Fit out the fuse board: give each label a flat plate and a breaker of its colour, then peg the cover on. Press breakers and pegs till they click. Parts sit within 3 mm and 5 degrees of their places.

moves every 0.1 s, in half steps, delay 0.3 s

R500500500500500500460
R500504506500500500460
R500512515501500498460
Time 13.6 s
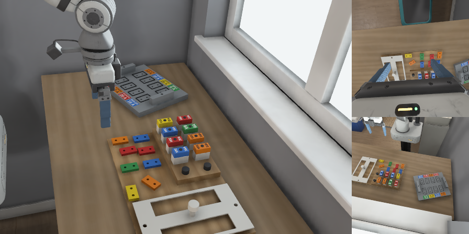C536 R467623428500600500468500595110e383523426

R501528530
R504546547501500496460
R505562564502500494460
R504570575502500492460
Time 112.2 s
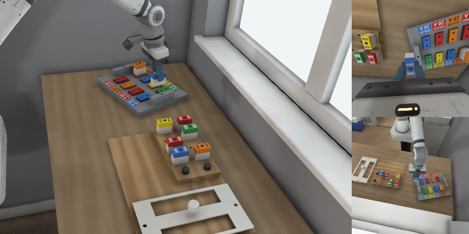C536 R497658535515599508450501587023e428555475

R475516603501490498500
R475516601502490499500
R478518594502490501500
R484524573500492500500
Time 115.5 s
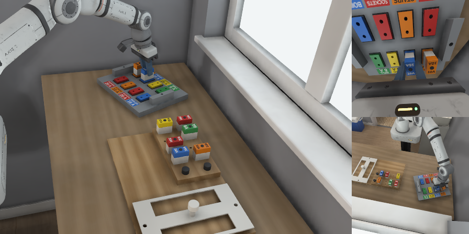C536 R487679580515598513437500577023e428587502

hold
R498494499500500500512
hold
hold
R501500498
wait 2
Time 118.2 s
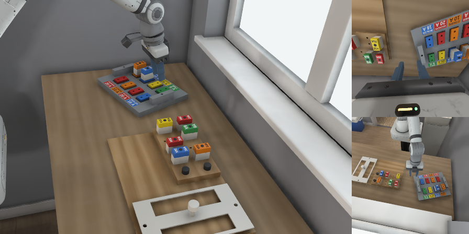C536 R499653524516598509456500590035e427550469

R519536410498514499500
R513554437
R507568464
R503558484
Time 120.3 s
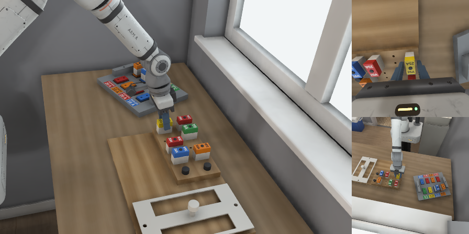C536 R505679494517598505468500595035e438554460

hold
hold
hold
hold
hold
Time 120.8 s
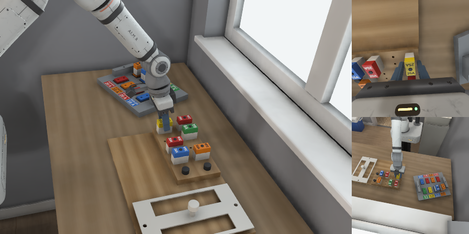C536 R505680495517598505468500595035e439555460

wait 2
R500488500
R500474500
R499448502
R498428508
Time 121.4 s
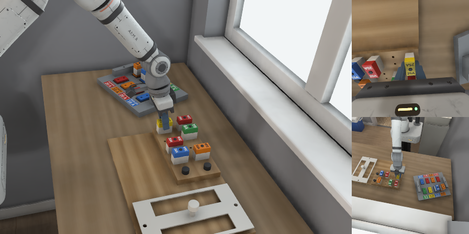C536 R505680495517598505468500595023e439555460

R497414524
R493416544500498500500
R491436570500490500500
R489462591500484500500
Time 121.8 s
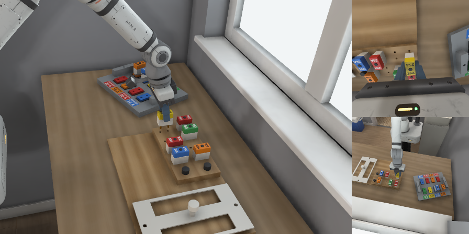C536 R505670495517598505468500595023e434550458

R487488603500484500500
R485502604500484500500
R485508604502484501500
R487510605502486501500
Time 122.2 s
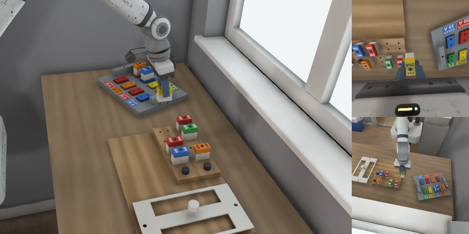C536 R503656509516598506462501592023e429548462

R487512605502486501500
R487510605500486500500
R485510604500486500500
R486510602501486498500
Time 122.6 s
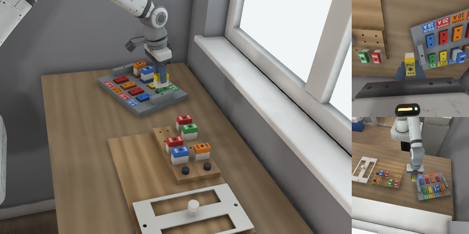C536 R500657532515599508452500588023e430555473

R486514600502484499500
R488518593502486501500
R492536569500490500500
R496550541
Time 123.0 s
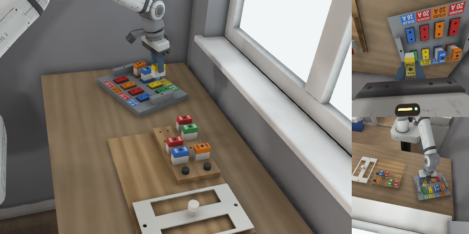C536 R497660554514599509443501582023e430566486

R499544516
R499530504
R498516499
R500506500
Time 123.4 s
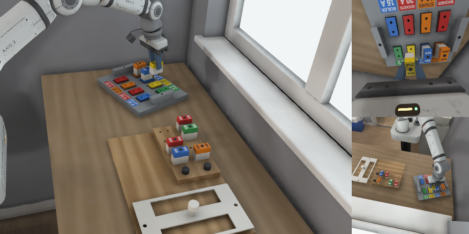C536 R495667569514599510437501578023e432579495

hold
hold
hold
hold
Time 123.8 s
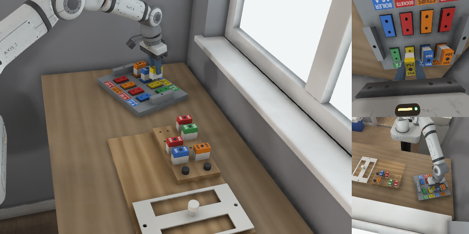C536 R495672570514598511437500578023e432581496

R498506499502498501500
R496512499502498499500
R497516497
R498514499
R500520500
R500526500
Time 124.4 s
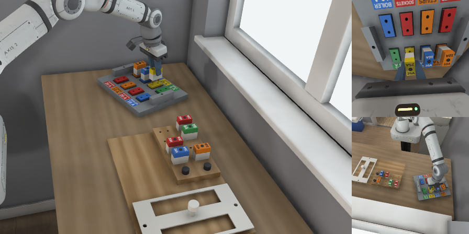C536 R495673570514598512436500577023e432581496

R500534500
R500540500
R500540500
R498548499
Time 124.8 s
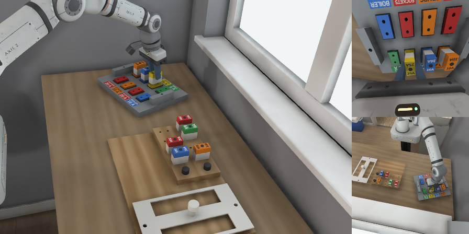C536 R495678570514598512436500577023e433583497

hold
R498546499
R498528499
R498512499
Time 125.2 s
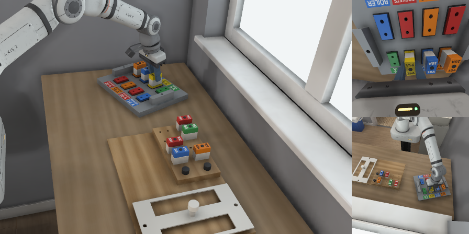C536 R495679570515598513436500577023e433584497

R498504499
R498500499
R498498499
R498496499
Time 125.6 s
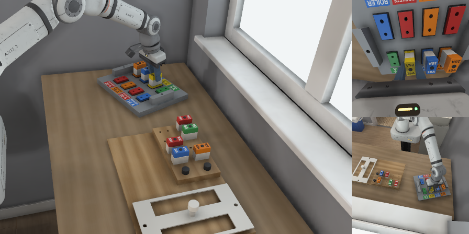C536 R495679570515598513436500577023e433583497

hold
hold
R498496499499500502512
hold
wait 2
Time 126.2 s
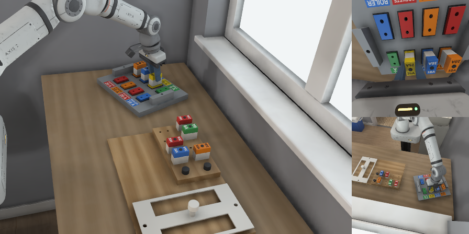C536 R495679570515598513436500577023e433583497

hold
hold
hold
R500488500
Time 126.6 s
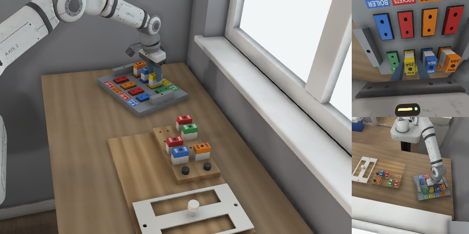C536 R495679570514598512436500577035e433583497

R501472498
R501446496
R502426492
R506410481
R511410464
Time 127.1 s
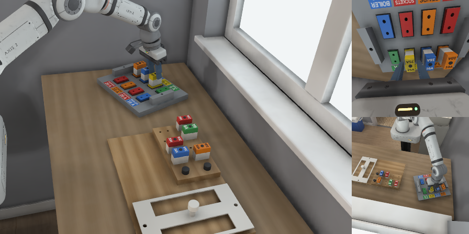C536 R495674570514598512436500577035e432582496

R523424440498506501500
R529446419497512503500
R534474408497514503500
R537494400499514504500
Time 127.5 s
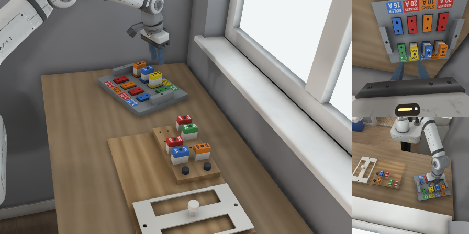C536 R497656564514598512437500577035e431572491

R537508400499514504500
R537514400497514503500
R537516400497514503500
R537516398497514503500
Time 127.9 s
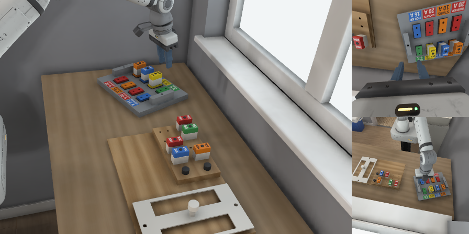C536 R505651544513599510445499584035e432563480

R535516398497512503500
R535516400497512503500
R537516400497512503500
R537516400498514501500
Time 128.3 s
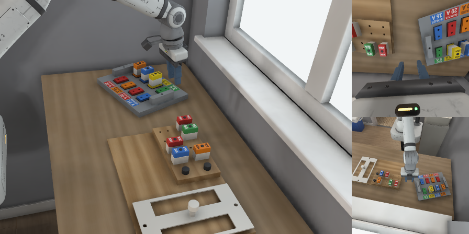C536 R513655522511599507454499589035e436559471

R534518402498514501500
R532522409499512504500
R525540432499508504500
R517554459
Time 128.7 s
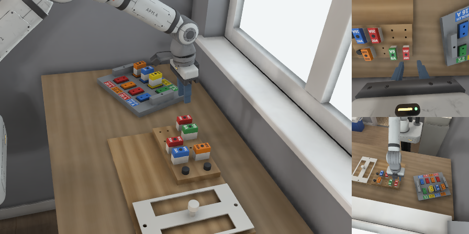C536 R520659501510599504463500593035e441557461

R505548483498502499500
R502532494
R500516500
R499508502
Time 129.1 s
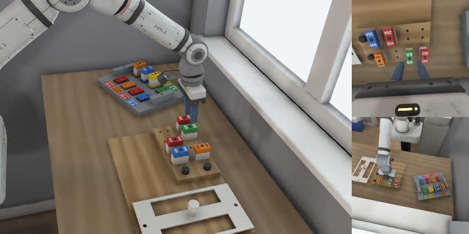C536 R525668488508600503467500594035e446561456

hold
hold
hold
R500508500
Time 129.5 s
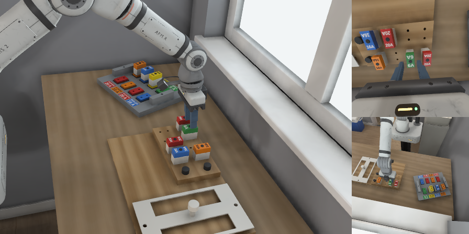C536 R525671488508600503468500595035e448563456

R499518502
R499530502
R500536500
R500532500
R500522500
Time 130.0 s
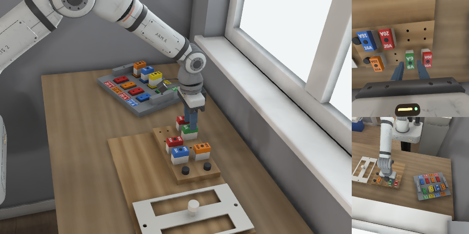C536 R525674488508600503468500595035e449563456

R500512500
hold
hold
R498498499500500500465
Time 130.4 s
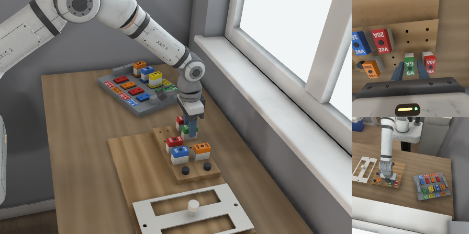C536 R525680488508600503468500595035e451567457

hold
hold
hold
hold
hold
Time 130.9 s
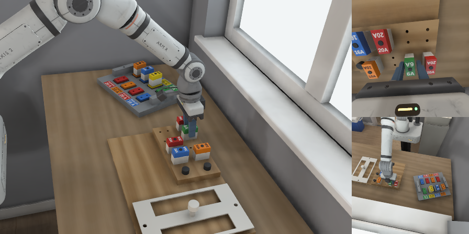C536 R525680488508600503468500595028e451567457

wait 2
R500488500
R500472500
R499448502
R498428506
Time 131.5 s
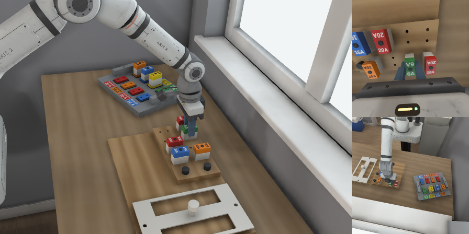C536 R525680488508600503468500595023e451567457

R494412519
R488410534
R482426559500492500500
R475450582500486500500
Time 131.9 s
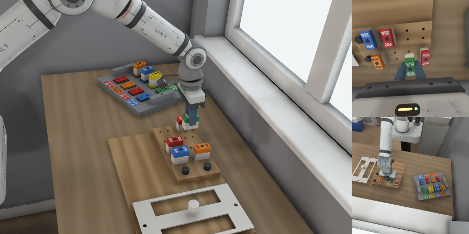C536 R525668489508600503468500595023e448562456

R471480596500484500500
R470500599500484500500
R470514598500484500500
R470522598502484501500
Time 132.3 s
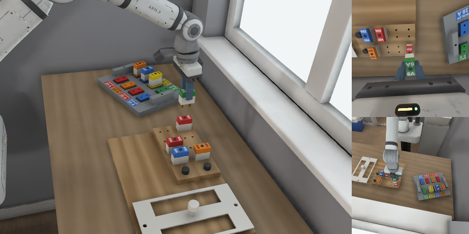C536 R521654503508600503462500592023e441557460

R470524599502486501500
R470522599500486500500
R470522598500486500500
R470522598502486499500
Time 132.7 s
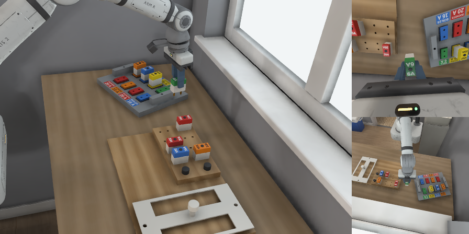C536 R514657525507600504451500587023e440562471

R471522596502486501500
R473522590500486500500
R478530571500488500500
R485534548
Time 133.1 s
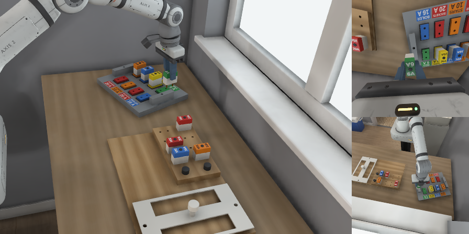C536 R507662546507600505442500582023e439571482

R493532523
R498526506501498498500
R501516498
hold
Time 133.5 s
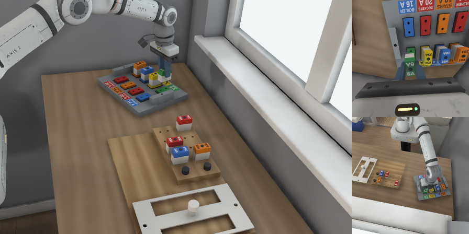C536 R503669560506600505437500578023e438582491

R500502500
hold
hold
hold
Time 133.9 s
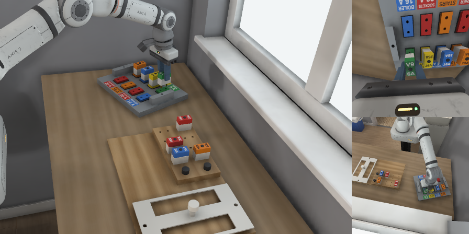C536 R503672560507600505436501577023e438584492

R498504499502500501500
R496510499
R498514499502502501500
R500516500
R500520500
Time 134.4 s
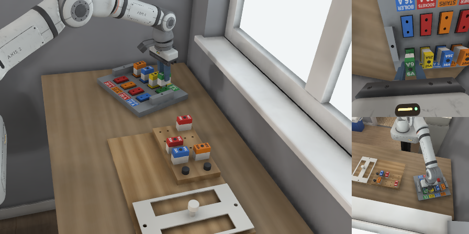C536 R503673560507600506436500577023e438584492

R498526499
R500534500
R500538500
R498540499
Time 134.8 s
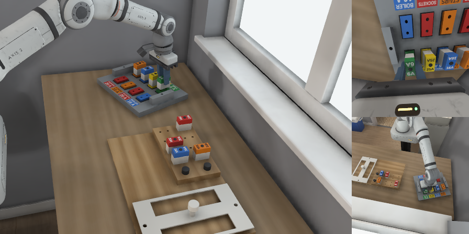C536 R503677560507600506437499578023e439586493

R498548499
hold
R498544499
R498528499
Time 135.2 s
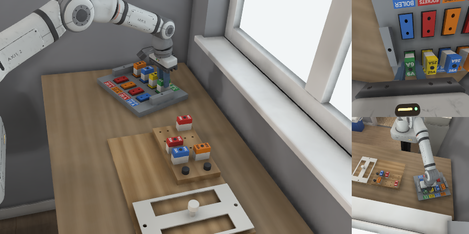C536 R503679560508599507437499578023e439588493

R498512499
R498504499
R498500499
R498496499
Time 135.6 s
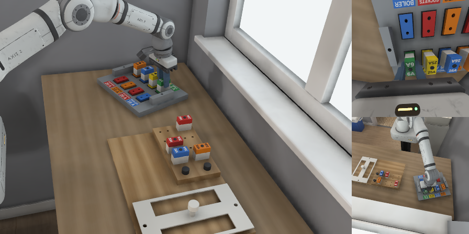C536 R503679560508599507437500578023e439587493

hold
hold
R498496499499500502512
hold
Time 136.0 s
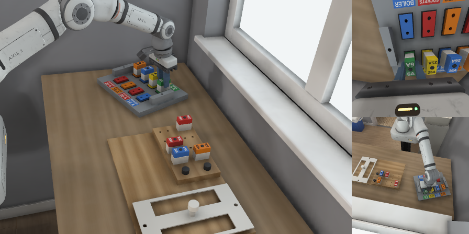C536 R503679560508599507437500578023e439586493

hold
hold
hold
hold
hold
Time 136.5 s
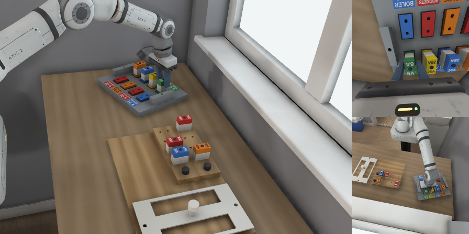C536 R503679560508599507437499578035e439586493

hold
R500488500
R500472500
R501446498
R502426494
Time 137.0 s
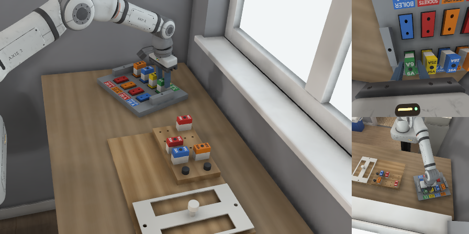C536 R503679560507600507437499578035e439587493

R503410484
R507404471
R516416446499506502500
R523440423497512503500
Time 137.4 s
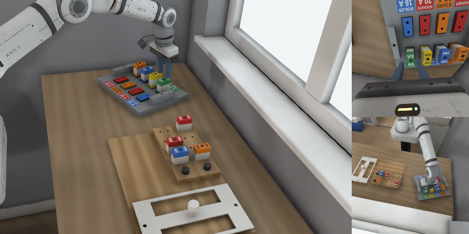C536 R503666559507600507437499577035e438582491

R526474408496518505500
R528500402496522505500
R528520400496522505500
R530530401497518503500
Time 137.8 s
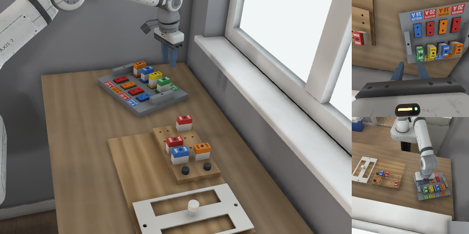C536 R507650546506600505441499581035e437570483

R530536402497516503500
R527536404497518503500
R527536404497518503500
R526538410497516503500
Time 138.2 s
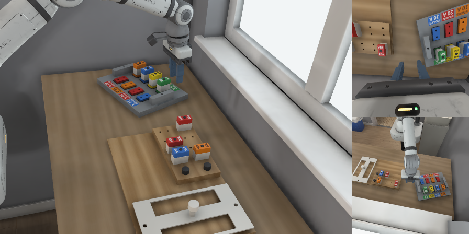C536 R514655525503600503454499589035e440564473

R522540427497512503500
R515544450498508501500
R508538475
R500528492500502500500
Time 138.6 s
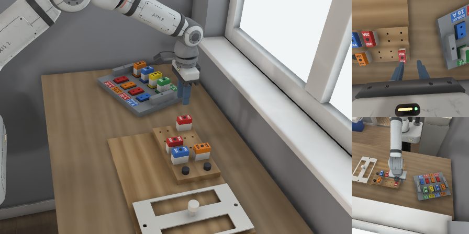C536 R519663505501600501466500594035e445564465

R499516498
R500508500
hold
hold
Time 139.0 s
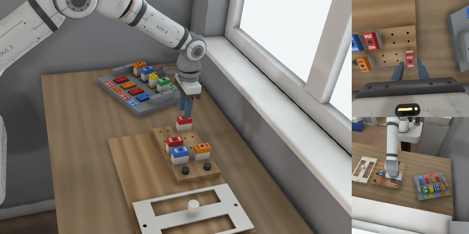C536 R521671500500600500469500595035e448566463

hold
R500508500
R502518501500498500500
R502530501
R500536500
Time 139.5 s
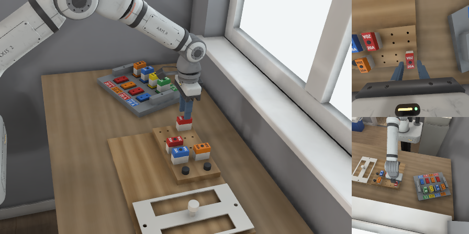C536 R521671500500600500469500595035e448567463

R498532499
R500522500
R500512500
hold
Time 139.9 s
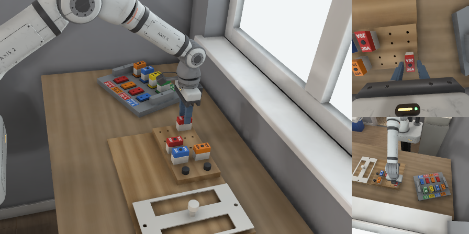C536 R521677500500600500468500595035e450570464

hold
R498498499500500500465
hold
hold
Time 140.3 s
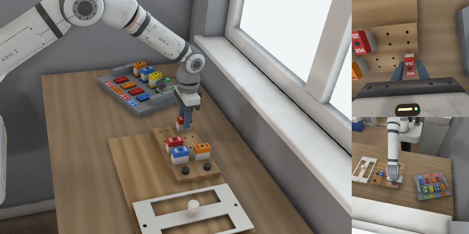C536 R521680500500600500468500595035e451572464

hold
hold
hold
R500488500
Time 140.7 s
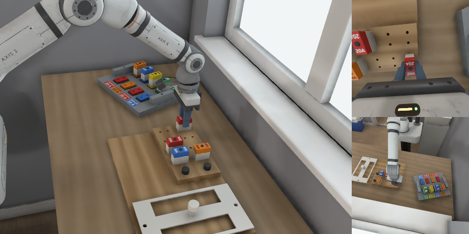C536 R521680500500600500468500595023e451571464

R500472500
R498446501
R496424505
R487408515
R477406528
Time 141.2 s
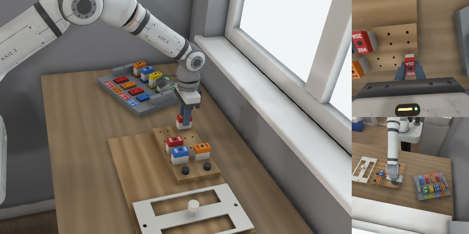C536 R521678500500600500468500595023e450570464

R460420548500494500500
R449440566499490502500
R439466577499488502500
R435486583500486500500
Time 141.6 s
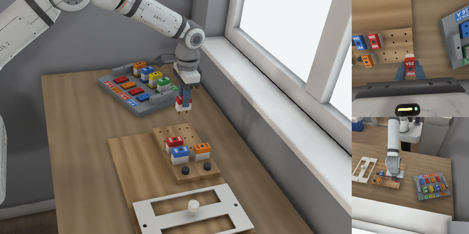C536 R518660503501600500468500595023e444562463

R433502584500486500500
R434506585500488500500
R434508585502490501500
R434508585502490501500
